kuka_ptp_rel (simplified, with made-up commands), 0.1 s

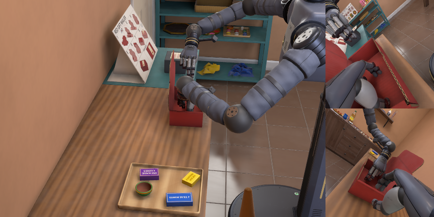R joints 61 58 -82 89 138 -52 -87, 488 -183 910, 1 37 -93, 4 93 37, 27, tips 15 26 125, 23 67 125, 7 68 125, -10 40 66, -22 39 60. L joints 45 27 -66 89 75 -59 -42, 475 12 817, 1 0 -100, -2 100 0, 64, tips 15 -9 124, 23 -89 125, 6 -88 125, -10 -41 65, -21 -39 58. Torso joints 735. Base. Camera 361 1552 1763, 13 -85 -51, -99 -15 0

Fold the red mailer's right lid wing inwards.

R: PTP_REL {A1 -5.45, A2 -2.42, A3 7.40, A4 -6.44, A5 3.15, A6 -4.24, A7 -3.87}
R: GRIP(27.3)
L: PTP_REL {A1 -0.06, A2 0.00, A3 0.00, A4 -0.09, A5 0.03, A6 0.07, A7 -0.12}
L: GRIP(68.1)
